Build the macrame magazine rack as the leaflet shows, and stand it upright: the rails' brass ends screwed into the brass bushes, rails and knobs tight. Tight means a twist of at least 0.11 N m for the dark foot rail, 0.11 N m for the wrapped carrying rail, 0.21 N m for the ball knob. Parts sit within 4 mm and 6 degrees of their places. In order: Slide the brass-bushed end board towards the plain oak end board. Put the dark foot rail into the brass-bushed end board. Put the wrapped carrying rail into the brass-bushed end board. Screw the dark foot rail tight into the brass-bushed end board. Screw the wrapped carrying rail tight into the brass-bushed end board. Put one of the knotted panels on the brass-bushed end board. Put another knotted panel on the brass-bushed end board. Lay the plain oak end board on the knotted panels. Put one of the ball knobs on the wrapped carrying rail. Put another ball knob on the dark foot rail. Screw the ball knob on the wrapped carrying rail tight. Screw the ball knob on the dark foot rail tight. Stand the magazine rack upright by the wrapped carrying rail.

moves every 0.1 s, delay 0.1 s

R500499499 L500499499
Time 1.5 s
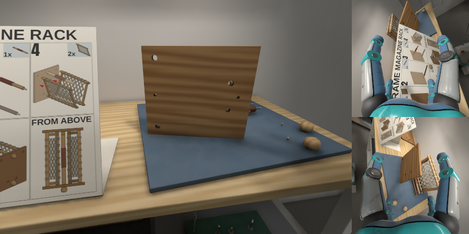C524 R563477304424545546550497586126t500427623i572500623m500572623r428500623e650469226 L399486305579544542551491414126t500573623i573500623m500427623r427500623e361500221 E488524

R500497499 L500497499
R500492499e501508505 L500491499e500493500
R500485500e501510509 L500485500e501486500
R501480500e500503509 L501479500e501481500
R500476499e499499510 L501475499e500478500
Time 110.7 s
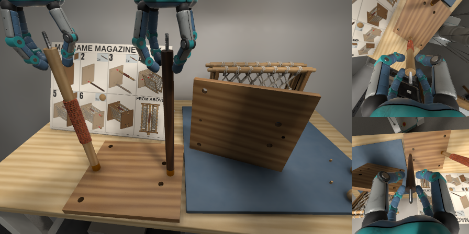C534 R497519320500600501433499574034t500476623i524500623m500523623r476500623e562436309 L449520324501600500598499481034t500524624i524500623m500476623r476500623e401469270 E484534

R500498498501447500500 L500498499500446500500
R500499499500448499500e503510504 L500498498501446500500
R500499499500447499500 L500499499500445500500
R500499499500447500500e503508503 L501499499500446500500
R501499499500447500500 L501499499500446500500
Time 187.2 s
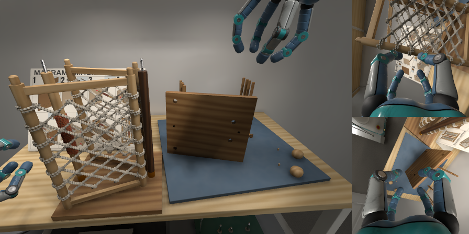C527 R535508331478596517513486598048t500469623i531500623m500531623r469500623e608430293 L429548306527503596586545474045t500529623i530500623m500470623r470500623e399543183 E483527

R498529546505470507500 L482513480481499460500
R503526542508472508500 L488509482482501462500
R506521536509475508500 L495502486483503465500
R507518529509480506500 L503495490483506469500e436435531
R505516523508484505500 L508490493483508472500
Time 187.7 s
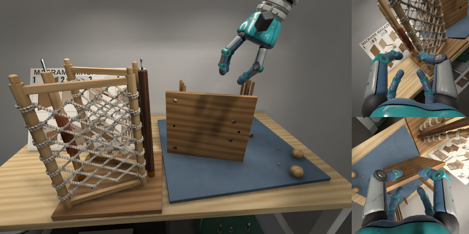C527 R535523354460591508465477591048t500469623i531500623m500531623r469500623e606448303 L422554296536515592590468470046t500530623i530500623m500470623r470500623e381529179 E483527

R501514515506490503500 L515486495483511476500
R499513508504495501500 L523483495483514481500
R498509503502498501500 L524484495482515487500
R498504500 L521488495481514494500
L519490497481512499500
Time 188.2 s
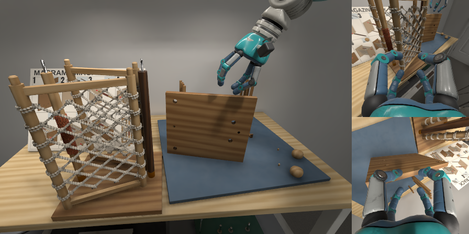C527 R535531362454588509452467581048t500469623i531500623m500531623r469500623e605457306 L431548292562524575562427471046t500530623i530500623m500470623r470500623e361497203 E483527

L514493498481508503500
L509496500480505507500
L503498501479501510500
L495499502478496513500
L488499502478490515500
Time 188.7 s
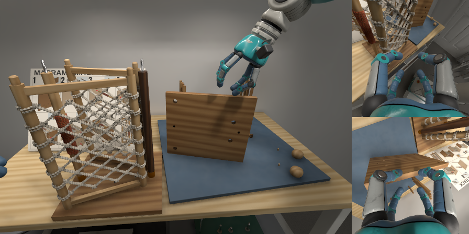C527 R535531362454588509452467581048t500469623i531500623m500531623r469500623e605458306 L437547291567553552566425491046t500530623i530500623m500470623r470500623e361473222 E483527

L484498502480485516500e505483509
L481496502482481515500e503491505
L478494502484477515500e504492507
L477493501487475514500
L479492499490474513500
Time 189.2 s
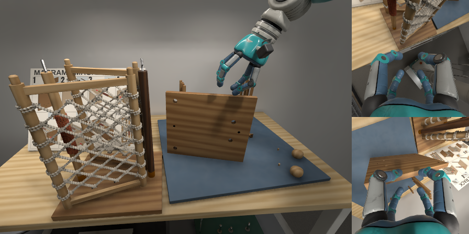C527 R535531362454588509452467581048t500469623i531500623m500531623r469500623e605458306 L427547293533585542578451538046t500530623i530500623m500470623r470500623e364462228 E483527

L482492497492475511500
L485492497494478509500
L488493496496481507500
L492494496498485506500e505495508
L495496497499490504500
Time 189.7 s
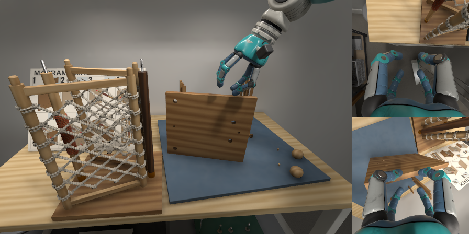C527 R535531362454588509452467581048t500469623i531500623m500531623r469500623e605458306 L417544292499593536561472574046t500530623i530500623m500470623r470500623e366461232 E483527

L497497498
hold
L500499499
hold
hold
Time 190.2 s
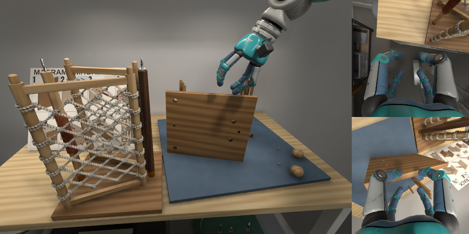C527 R535531362454588509452467581048t500469623i531500623m500531623r469500623e605457306 L415542291493593535555475579046t500530623i530500623m500470623r470500623e367459233 E483527

hold
hold
L501500499
hold
hold
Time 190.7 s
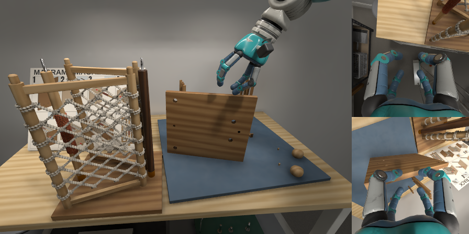C527 R535531362454588509452467581048t500469623i531500623m500531623r469500623e605457306 L415543291493594535556475579046t500530623i530500623m500470623r470500623e367459233 E483527

L500498499
hold
R498504499
R494511500
R491516501500500499500e489505506
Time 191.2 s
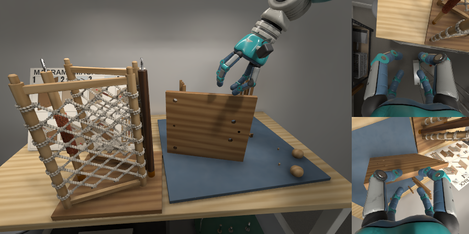C527 R535532362454588509452467581048t500469623i531500623m500531623r469500623e604458307 L415543291493594535556475579046t500530623i530500623m500470623r470500623e367459233 E483527

R490518501
R490519501
R491519501
R492515501
R493512500
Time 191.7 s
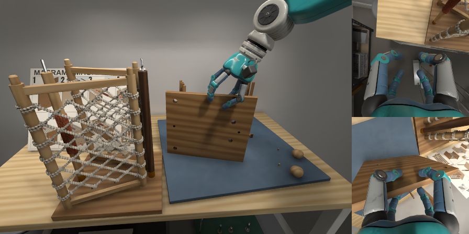C527 R529542363454589509452467581048t500469623i531500623m500531623r469500623e598463310 L415543291493594535555475579046t500530623i530500623m500470623r470500623e367459233 E483527

R496506499
R499501499
hold
hold
Rt500505500i495500500m500496500r505500500
hold
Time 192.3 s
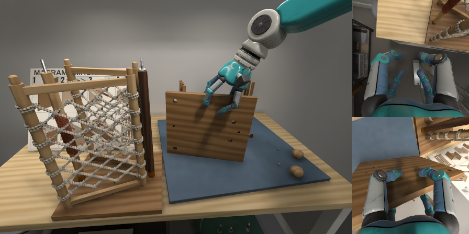C527 R527546363454589509452467581048t500469623i531500623m500531623r469500623e596466311 L415543291493594535556475579046t500530623i530500623m500470623r470500623e367459233 E483527

Rt500505500m500496500r505500500
Rt500505500i495500500m500496500r505500500
Rt500505500i495500500m500496500r505500500
Rt500505500i495500500m500496500r505500500
Rt500505500i495500500m500496500r505500500
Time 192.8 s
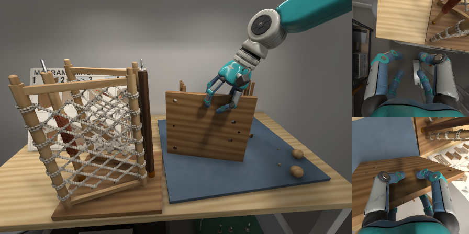C527 R527546363454589509452467581034t500477623i524500623m500525623r476500623e596466311 L415543291493594535556475579046t500530623i530500623m500470623r470500623e367459233 E483527

Rt500505500i495500500m500496500r505500500
Rt500505500i495500500m500496500r505500500
Rt500501500i495500500m500496500r505500500
Rt500499500i495500500m500496501r500500499
Rt500502499i499500499m500499500r502500499
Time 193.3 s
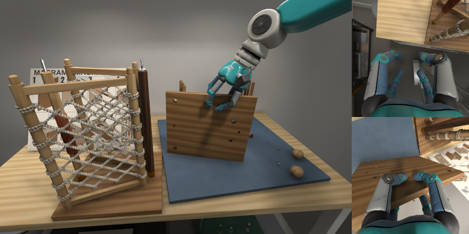C527 R528546363454589509452467581024t500482624i518500624m500519623r481500624e596466311 L415543291493594535556475579046t500530623i530500623m500470623r470500623e367459233 E483527

Rt500513494i484500491m500485492r518500491
Rt500525485i468500477m500469478r534500477
Rt500532475i459500461m500459463r543500460
Ri460500463m500461465r542500461
hold
Rt500529477
hold
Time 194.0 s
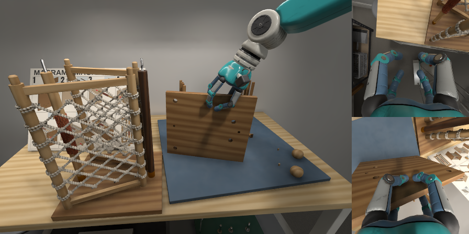C527 R527546363454589509452467581018t500486622i515500622m500517622r483500623e596466311 L415543291493594535556475579046t500530623i530500623m500470623r470500623e367459233 E483527

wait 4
R501497499
hold
hold
R500485499
R500471500
R499458501e504478496
R501450499e505472494
R501443498501500498500t500529478i460500462m500461464e503468493
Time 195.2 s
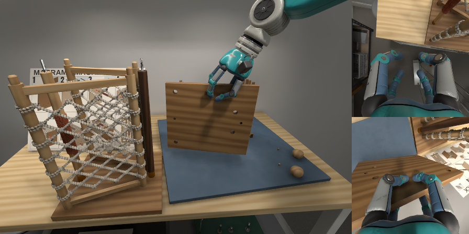C527 R528537363455589509452467581017t500486622i515500622m500517622r483500623e597461310 L415543291493594535556475579046t500530623i530500623m500470623r470500623e367459233 E483527

R503440499502500494500e500466492
R506440501506502487500e493460491
R510446504510506480500
R509458506514508478500
R505471508518507478500
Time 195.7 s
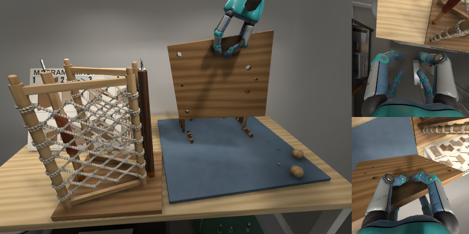C527 R531508364472594518449470581017t500486622i515500622m500517622r484500623e596441305 L415543291493594535555475579046t500530623i530500623m500470623r470500623e367459233 E483527

R497483507520506480500
R488489505522504483500
R477492502525501486500e462480497
R469493498527499490500e458483497
R461493492528496494500
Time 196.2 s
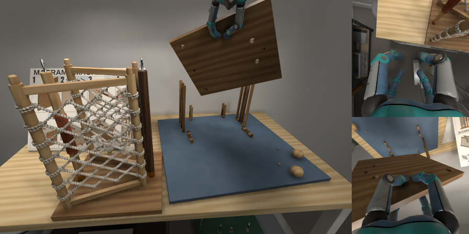C527 R528499369507584554445458572018t500486622i515500622m500517622r484500623e580427303 L415543291493594535556475579046t500530623i530500623m500470623r470500623e367459233 E483527

R455493487528493498500
R451492480527490503500
R450491474526488505500
R451489468525486507500e466505498
R452489463523485508500t500528479i460500463m499460463e464506496
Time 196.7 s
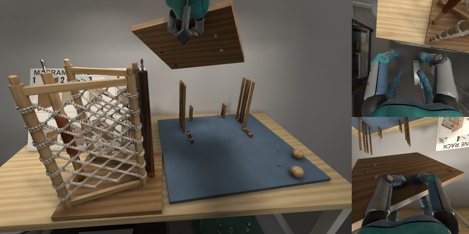C527 R503496362498548588438431536018t500486622i515500622m500517622r484500623e560425302 L415543291493594535555475579046t500530623i530500623m500470623r470500623e367459233 E483527

R456491458521484506500e465507496
R460495454520483503500e464509495
R466500451519482499500e462510491
R470504449519482495500e459511488
R473506449518484494500e458513486
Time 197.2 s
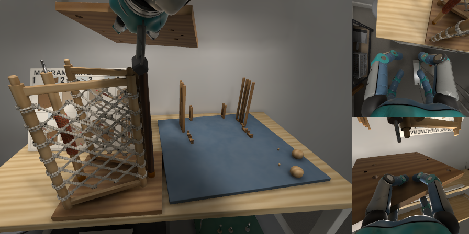C527 R479493340466513593440421489018t500486622i515500622m500517622r484500623e541429299 L415543291493594535556475579046t500530623i530500623m500470623r470500623e367459233 E483527

R476508453516486496500e461517486
R479515469511491498500e473527497
R482520484506496499500e482533504
R488521495
R493517498e493525505
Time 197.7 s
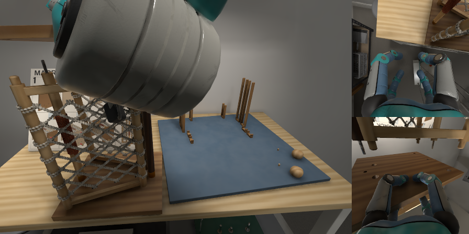C527 R466501320447497585440430460018t500486622i515500622m500517622r484500623e525440296 L415543291493593535556475579046t500530623i530500623m500470623r470500623e367459233 E483527

R497508498e498515504
Re499507501
Rm499460462
R501497499502500500500
R501498499503500500500
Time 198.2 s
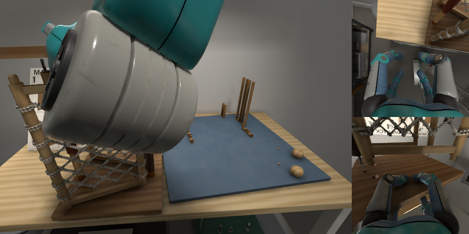C527 R464506320447497585440430460018t500486622i515500622m500517622r484500623e523446298 L415543291493594535556475579046t500530623i530500623m500470623r470500623e367459233 E483527

R501501499505500502500
R500503500506500503500
R500504500506499502500
R501503499506499502500e498514503
hold
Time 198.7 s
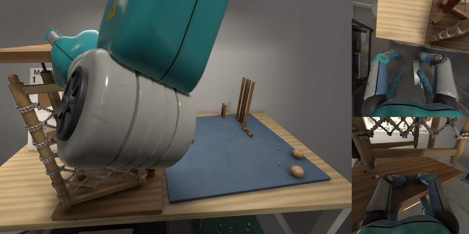C527 R464508320447491584442432456018t500486622i515500622m500517622r484500623e521450297 L415543291493594535556475579046t500530623i530500623m500470623r470500623e367459233 E483527

R501498499
hold
hold
Rt500527480i460501463m499460461r541501461
hold
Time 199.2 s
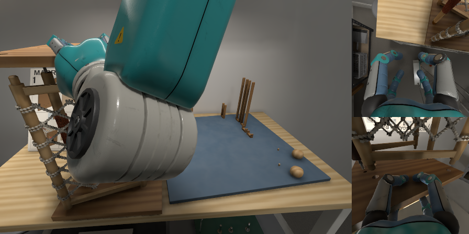C527 R464509320447488584443432454018t500486622i515500622m500517622r484500623e522453298 L415543291493594535555475579046t500530623i530500623m500470623r470500623e367459233 E483527

R500499499
R500501499501501500500
R500502499
R501503499
R501503499
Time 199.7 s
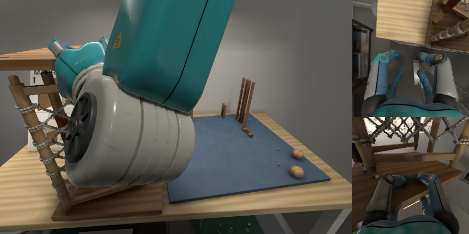C527 R464510320447489584442432455018t500486622i515500622m500517622r484500623e521454299 L415543291493594535556475579046t500530623i530500623m500470623r470500623e367459233 E483527

R500503499
R500503499
R500503499
R501503499
R501503499
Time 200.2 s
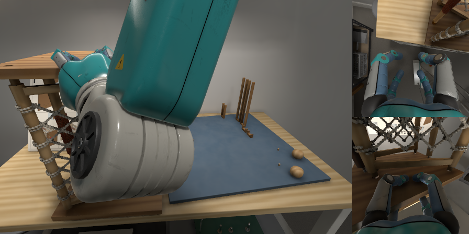C527 R464513320447489584442432455018t500486622i515500622m500517622r484500623e521457299 L415543291493594535556475579046t500530623i530500623m500470623r470500623e367459233 E483527

R500503499
R500503499
R500503499
R501502499
hold
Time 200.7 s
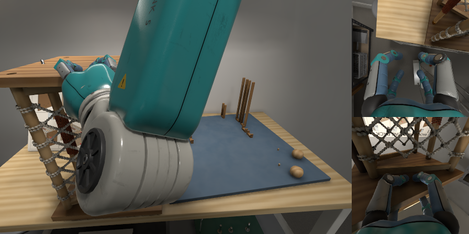C527 R464516321447489584442432455018t500486622i515500622m500517622r484500623e520460299 L415543291493594535556475579046t500530623i530500623m500470623r470500623e367459233 E483527

Rt500527481i460501463m499460460r541501461
hold
hold
R500499499500500500500t500515492i476501485m499475484r525501484
Rt500500499i499500500m500499500r501500500
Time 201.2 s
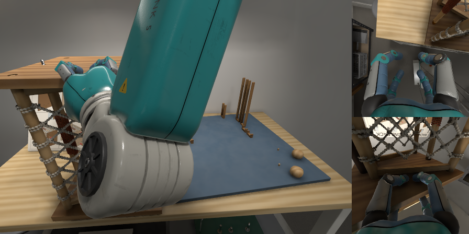C527 R464516321447489584442432455018t500486622i515500622m500517622r484500623e520460299 L415543291493594535556475579046t500530623i530500623m500470623r470500623e367459233 E483527

Rt500498500i501500500m500501500r499500500
Rt500498500i503500500m500502500r498500500
R501500499t500497500i504500500m500503499r497500499
R501500499500500500500t500492500i509500500m500507499r492500499
Rt500490501i509500501m500508500r492500500
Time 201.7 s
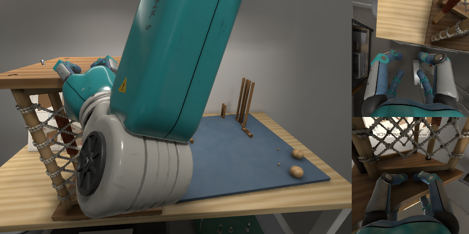C527 R464516321447489584442432455025t500482622i518500622m500521623r480500623e521460299 L415543291493594535556475579046t500530623i530500623m500470623r470500623e367459233 E483527

Rt500493501m500508501r493500500
Rm500503500r497500500
Rm500499500
Rm500498500r501500500
hold
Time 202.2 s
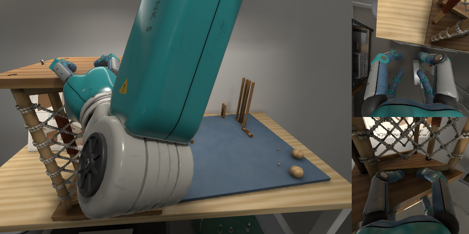C527 R464517321447489584442432455042t500473623i526500623m500528623r473500623e521460299 L415543291493594535556475579046t500530623i530500623m500470623r470500623e367459233 E483527

hold
hold
R501498498
hold
hold
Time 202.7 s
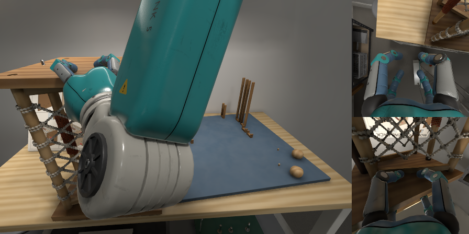C527 R464517320447489584442432455040t500473623i526500623m500527623r473500623e520460299 L415543291493594535556475579046t500530623i530500623m500470623r470500623e367459233 E483527

hold
hold
R500499500
hold
hold
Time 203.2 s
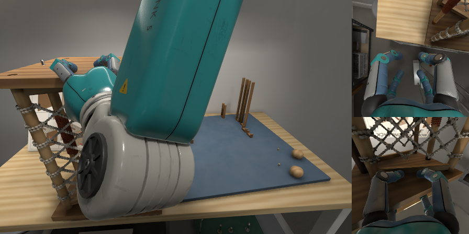C527 R464517320447489584442432455040t500473623i526500623m500527623r473500623e521460299 L415543291493594535556475579046t500530623i530500623m500470623r470500623e367459233 E483527

hold
R501498492500495500500t500498500i502500500m500502500r498500500
R502498484500489500500
R503497479500484500500i502500500e510498507
R503498475499481500500e519503514
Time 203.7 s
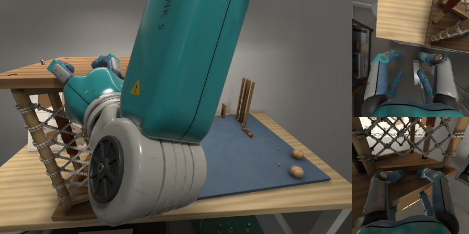C527 R464517317441489580446432451043t500472623i528500623m500528623r472500623e521459299 L415543291493594535556475579046t500530623i530500623m500470623r470500623e367459233 E483527

R505505469495479501500e525511518
R507514464490481501500e527520519
R508528466481491499500e528538517
R508540472473502498500e522548511
R513546483470511498500e516547505
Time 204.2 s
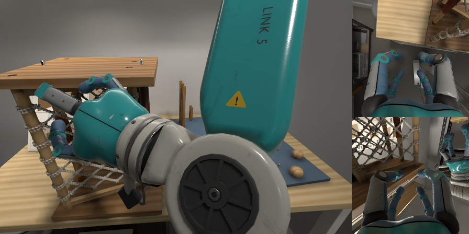C527 R466524300420500560462423449044t500471623i529500623m500529623r472500623e534468308 L415543291493593535556475579046t500530623i530500623m500470623r470500623e367459233 E483527

R519544495472516500500e516542502
R528539509476520503500e525539503
R535532522480523506500e532533504
R539526531484524508500e536526504
R540521535488524508500e537519504
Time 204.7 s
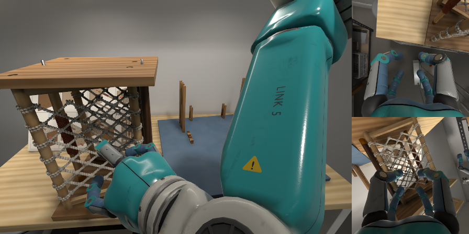C527 R479547301440530574460409504044t500471623i529500623m500529623r472500623e546491310 L415543291493593535556475579046t500530623i530500623m500470623r470500623e367459233 E483527

R541516537491524508500e537514503
R541514539493524509500e536512501
R540512540494523509500e535509500
R540510540495522509500e534505500
R541509539495522509500e532503499
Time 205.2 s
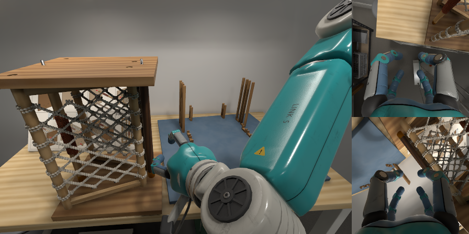C527 R502557323471537588484407533044t500471623i529500623m500529623r472500623e566498312 L415543291493593535556475579046t500530623i530500623m500470623r470500623e367459233 E483527

R542509538494523509500e531503497
R543508536493523510500e531501496
R545508535493523511500e531499496
R548508532492524511500e530497495
R549508529491524511500e530496494
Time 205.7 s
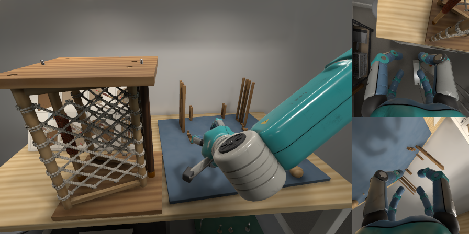C527 R526562344502545589518412544044t500471623i529500623m500529623r472500623e584499310 L415543291493594535556475579046t500530623i530500623m500470623r470500623e367459233 E483527

R552507525491524513500e532493493
R554507520491524514500e534492491
R556505515490523514500e535490489
R558505509489523515500e538487486
R558505502489522516500e537485484
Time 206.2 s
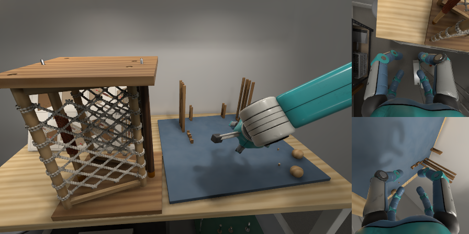C527 R555567356526563573558429541044t500471623i529500623m500529623r472500623e602495306 L415543291493594535556475579046t500530623i530500623m500470623r470500623e367459233 E483527

R557504498490521516500e536483482
R555505497490520515500
R551506498491518513500
R543508500492515511500
R535509501494511509500
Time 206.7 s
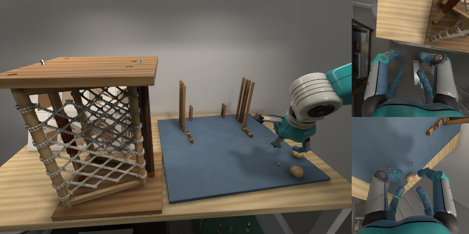C527 R585572356529583548587457523044t500471623i529500623m500529623r472500623e620487296 L415543291493593535556475579046t500530623i530500623m500470623r470500623e367459233 E483527

R525510502496507506500
R516510503498505504500
R507506502
hold
hold
